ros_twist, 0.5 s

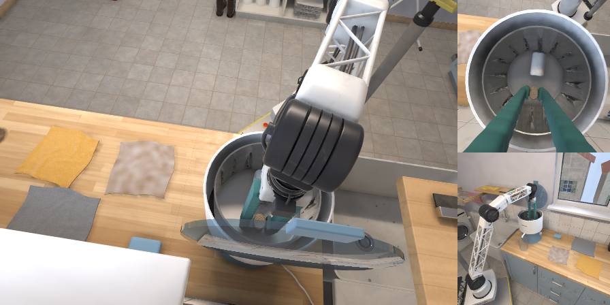R 810 385 237, 0 0 -100, -71 71 0, 33. Camera 995 444 913, -32 -35 -88, -80 60 5

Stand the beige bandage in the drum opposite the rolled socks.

twist: {linear: {x: 0.001, y: 0.001, z: -0.024}, angular: {x: 0.00, y: 0.00, z: 0.00}}
gripper: {position: 0.058}
